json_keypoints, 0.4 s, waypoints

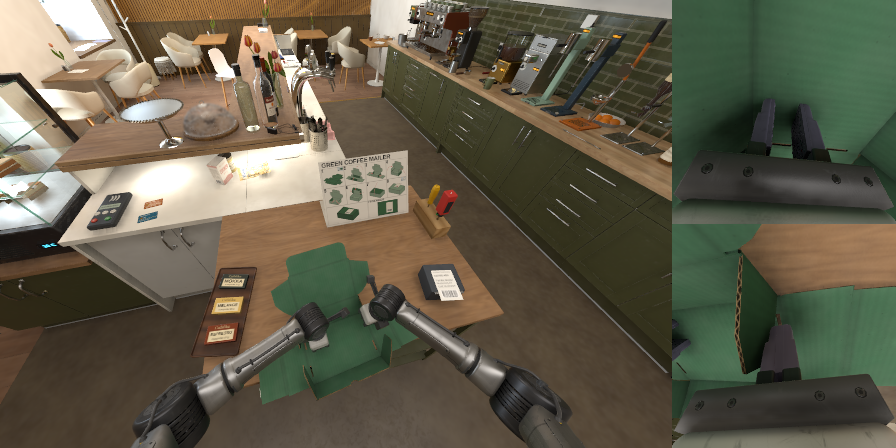R 491 -136 941, 10 18 -98, 28 -95 -14, 0. L 449 35 916, 2 -5 -100, -97 -24 0, 22. Base. Head -4 49. Camera 238 -6 1716, 66 -5 -75, -7 -100 0
{"right": {"points": [479.5, -157.1, 1058.7, 488.1, -126.3, 942.6, 493.8, -145.2, 939.7]}, "left": {"points": [447.3, 41.7, 1035.6, 428.7, 30.2, 915.7, 469.6, 40.4, 915.8]}, "base": [0.0, 0.0, 0.000], "head": [-0.074, 0.848]}

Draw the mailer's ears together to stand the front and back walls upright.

{"right": {"points": [480.7, -96.6, 1056.1, 487.5, -81.1, 936.9, 493.0, -100.3, 936.4]}, "left": {"points": [445.0, 41.9, 1028.5, 426.3, 29.6, 908.7, 467.2, 39.7, 908.7]}, "base": [0.0, -0.1, 0.000]}
